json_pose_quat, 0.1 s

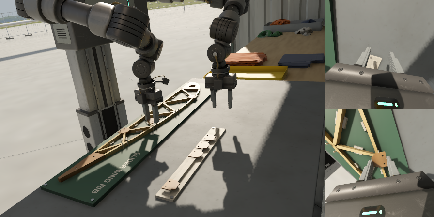R 265 1 61, 0 0 -100, 100 4 0, 38. L 453 208 81, 0 0 -100, 93 37 0, 51. Base. Camera 1078 -646 498, -70 61 -36, 69 71 -13
{"right": {"position": [0.265, 0.001, 0.061], "rotation": [0.001, 0.693, 0.721, 0.001], "gripper": 0.038}, "left": {"position": [0.453, 0.208, 0.081], "rotation": [0.002, -0.560, -0.828, 0.000], "gripper": 0.051}, "base": [0.000, 0.000, 0.000]}

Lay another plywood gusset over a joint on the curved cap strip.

{"right": {"position": [0.259, 0.003, 0.058], "rotation": [0.001, 0.664, 0.747, 0.001], "gripper": 0.028}, "left": {"position": [0.474, 0.197, 0.082], "rotation": [0.000, -0.559, -0.829, 0.001]}}
